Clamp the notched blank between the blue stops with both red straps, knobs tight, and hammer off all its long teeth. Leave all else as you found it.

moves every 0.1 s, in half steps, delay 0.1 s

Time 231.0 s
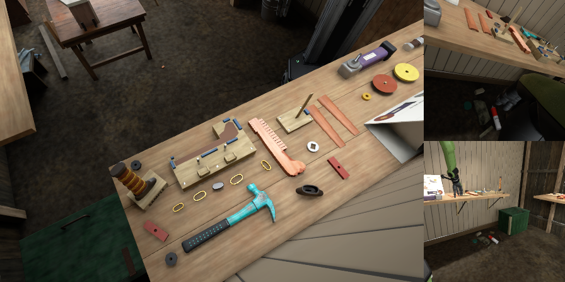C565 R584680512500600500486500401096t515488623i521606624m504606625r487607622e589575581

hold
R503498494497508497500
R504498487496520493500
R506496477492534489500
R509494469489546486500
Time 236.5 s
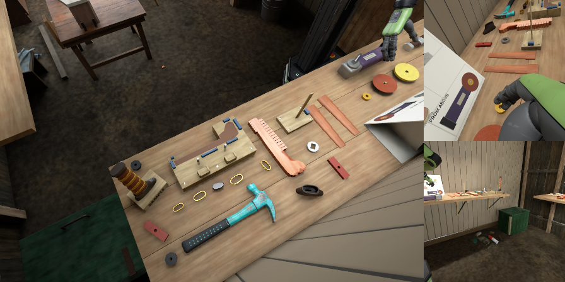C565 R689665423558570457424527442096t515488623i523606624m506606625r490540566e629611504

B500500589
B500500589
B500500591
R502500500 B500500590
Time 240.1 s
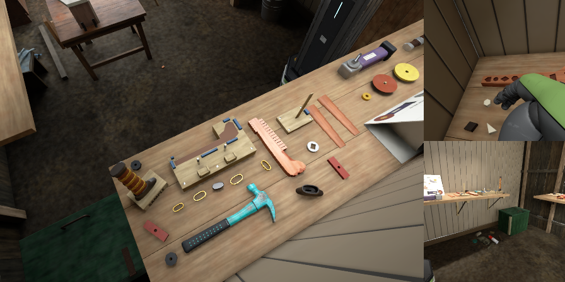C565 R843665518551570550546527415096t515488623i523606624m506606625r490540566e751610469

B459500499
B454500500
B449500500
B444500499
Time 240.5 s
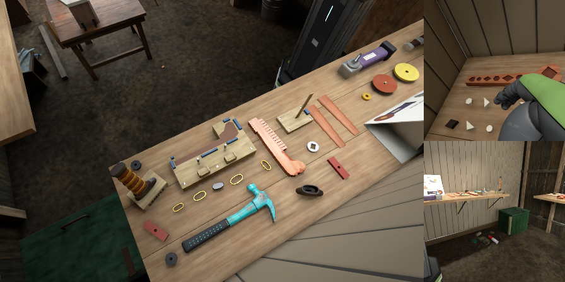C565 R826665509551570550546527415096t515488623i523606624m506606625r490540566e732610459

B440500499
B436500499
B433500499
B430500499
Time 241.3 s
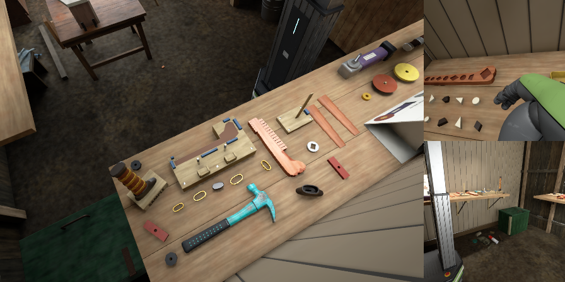C565 R776665483551570550545527415096t515488623i523606624m506606625r490540566e680610433

B423500499
B424500499
B425500499
B425500499
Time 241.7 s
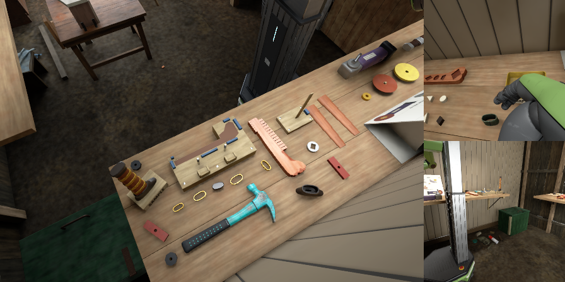C565 R747665467552570550545527415096t515488623i523606624m506606625r490540566e651610418

B427500499
B429500499
B432500499
B436500499
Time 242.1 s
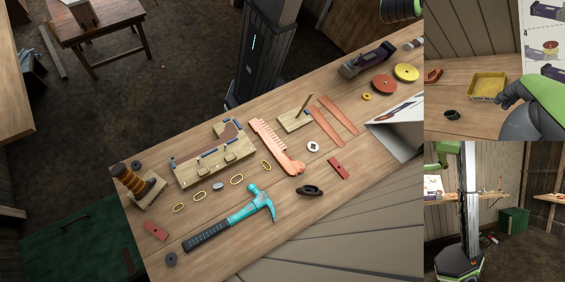C565 R719665453552570550545527415096t515488623i523606624m506606625r490540566e624610404

B440500499
B444500499
B448500499
B453500499
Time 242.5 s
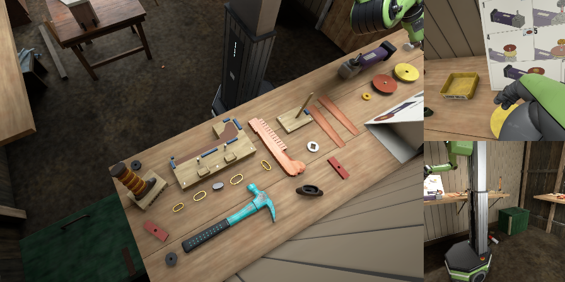C565 R697665442552570549545527415096t515488623i523606624m506606625r490540566e603610394

B458500499
B463500499
B469500500
B475500500
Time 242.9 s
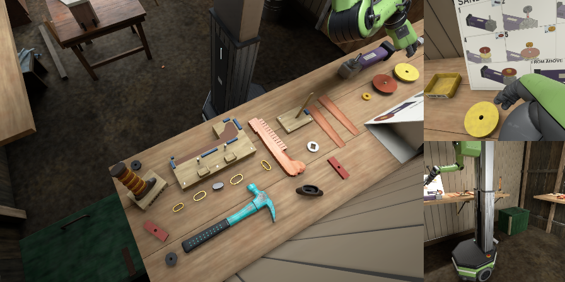C565 R683665435552570549544527415096t515488623i523606624m506606625r490540566e591610388

B482500500
B488500500
B494500500
B498500497
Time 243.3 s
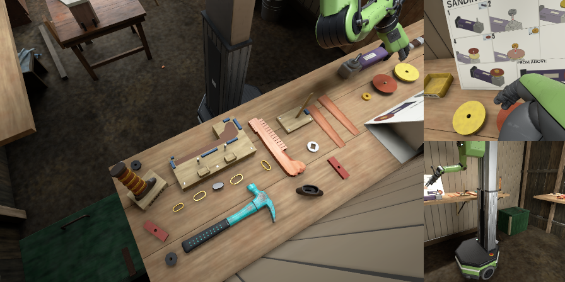C565 R675665431552570549544527415096t515488623i523606624m506606625r490540566e583610384

B500500489
B501500478
R498500498 B500500466
B500500456
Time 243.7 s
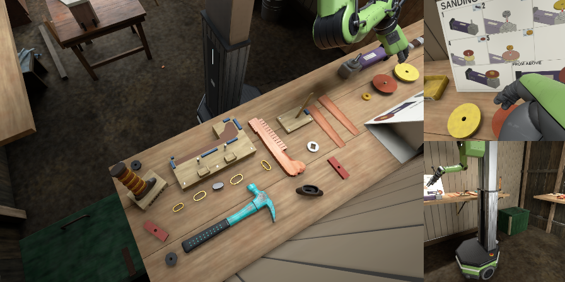C565 R674665427553570548542527413096t515488623i523606624m506606625r490540566e580610383

R497500497 B500500447
B500500440
B500500433
R500498500 B500500427
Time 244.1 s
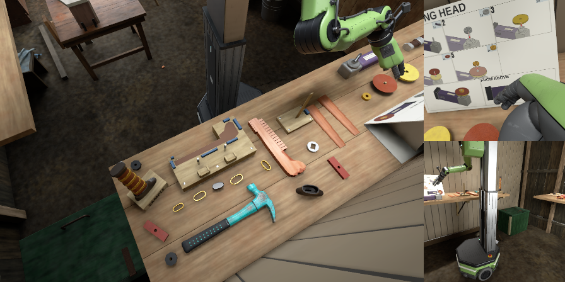C565 R663665404561570538526527408096t515488623i523606624m506606625r490540566e560610376

B500500422
B500500419
B500500417
R500500500 B500500417
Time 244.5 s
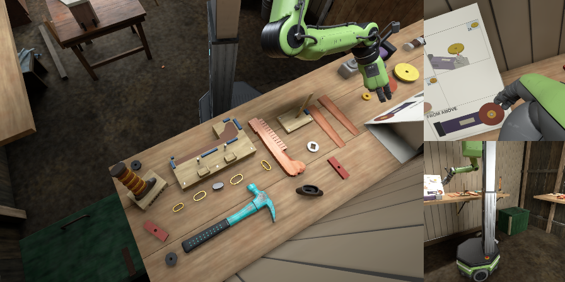C565 R646665381567570525508527404096t515488623i523606624m506606625r490540566e543609374

B500500418
B500500420
B500500424
B500500430
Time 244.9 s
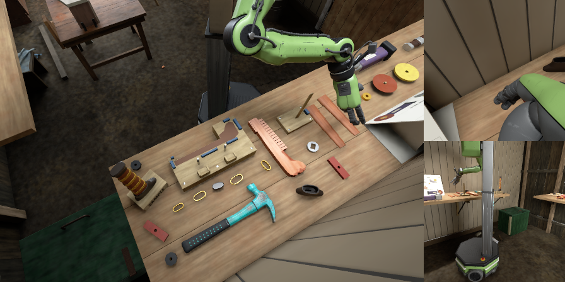C565 R616665356571570507482527406096t515488623i523606624m506606625r490540566e512609377

B500500437
R502498501 B500500444
B500500452
B500500462
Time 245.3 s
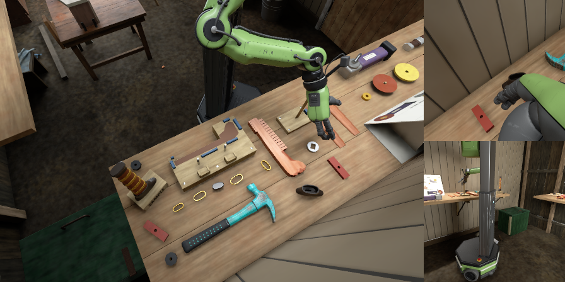C565 R596665345572570495467527410096t515488623i523606624m506606625r490540566e499609382

R502500501 B499500473
B499500484
R504500500 B500500493
hold
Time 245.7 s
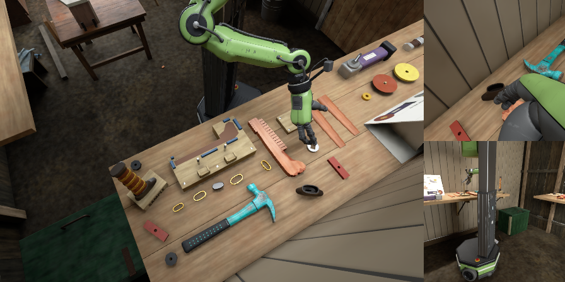C565 R584665341571570489459527413096t515488623i523606624m506606625r490540566e490609386

hold
hold
R499500502
hold
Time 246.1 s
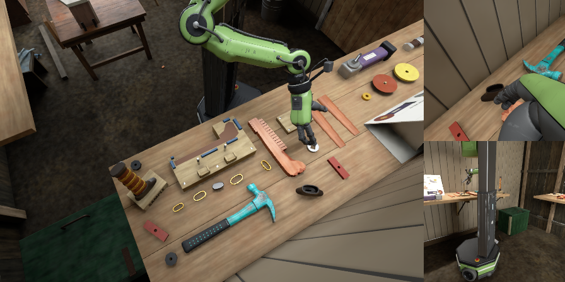C565 R584665341571570488459527413096t515488623i523606624m506606625r490540566e491610386

hold
hold
R491508486500506509500t500505501i500492501m500495500
R482516475499514520500t500512501m500488500
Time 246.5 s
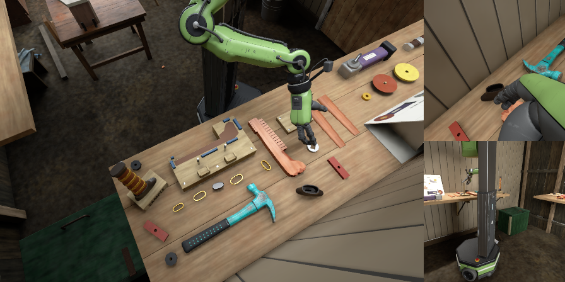C565 R583666340569571487457526414096t515489623i523603625m506605625r490540566e491611386

R470524466499520531500t500508501i501493500
R464530465502524539500t500506500i501496500m500495500
R462532473508526545500t500505501i500497501m500498500
R464530488515526549500t500513501i499493501m500495500r500500498
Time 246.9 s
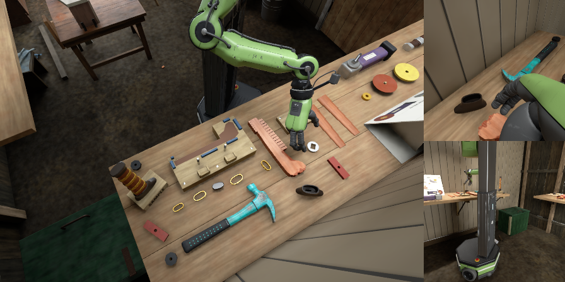C565 R575673333545587479438514423080t515500625i524595626m506595625r490540566e500618388

R469524504522522548500t500499500i500499500m500499500r501500500
R473518517526520545500t500496499r500500501
R480512530531518541500r500500501
R488508536533514536500
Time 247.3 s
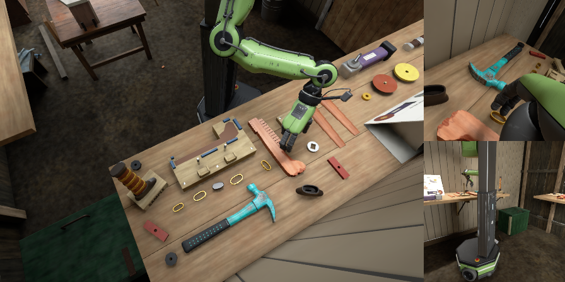C565 R569677336516598490426505433078t515501625i524593626m506594625r490540566e511624389

R495502536528510528500
R499498529521508520500
R500498518512504511500
hold
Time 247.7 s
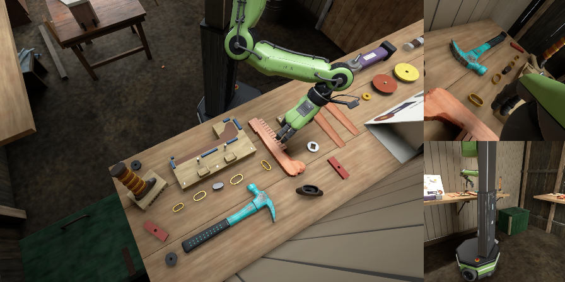C565 R567678343497600508420503440079t515499624i524594626m506594625r490540566e523627390

hold
hold
R488518496501504503500
R478538491503510506500
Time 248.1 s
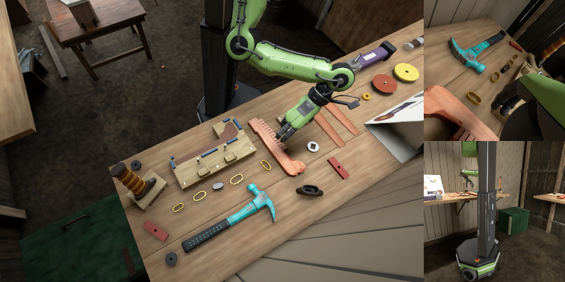C565 R566679343497600509420503440079t515499624i524594626m506594625r490540566e523628390

R466556487506514510500
R464560486506516510500
R470558489505514507500
R480550492503510504500
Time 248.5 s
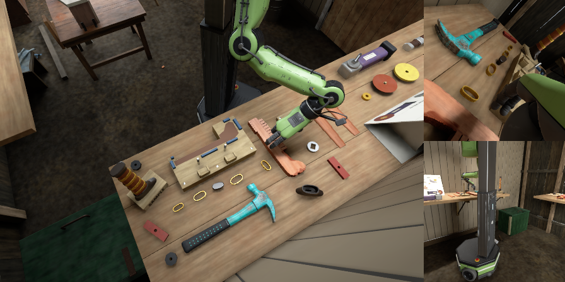C565 R559691341491599514414499449080t515499624i524594626m506594625r490540566e527628390

R488542496503504499500
R496536498
R500532500502502496500
R500528500
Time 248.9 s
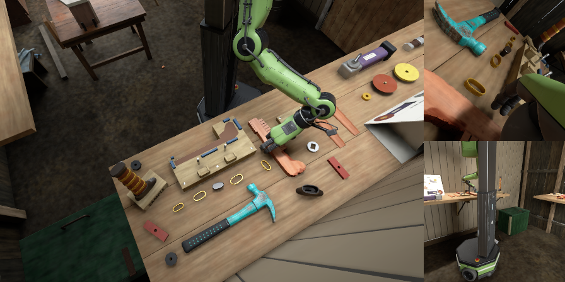C565 R558698340492598516413501451080t515499624i524594626m506594625r490540566e529628391

R500516500
hold
R500500500
Rt500505500i500497500m500496500
Rt500513500i500489500m500488500
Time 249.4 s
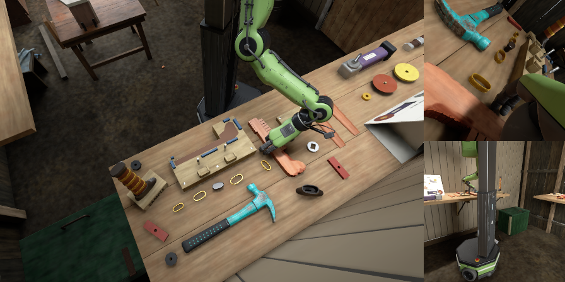C565 R558701340493598516412502452078t515500624i524593626m506593625r490540566e530629391

Rt500513500i500489500m500488500
Rt500512500i500489500m500488500
Rt500503500i500501500m500500499
Rt501517498i499495499m500494498r500500498
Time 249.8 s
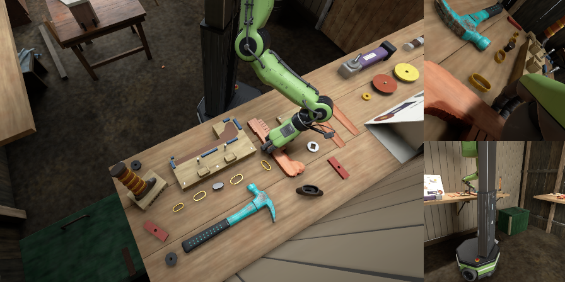C565 R558701340493598516412502452057t515510624i524582626m506582625r490540566e530629391

Rt502535493i498486498m500486496r500500497
Rt504543487i498479497m500479494r500500497
Rr500500497
Rt504545485i498474495m499473493r500500497
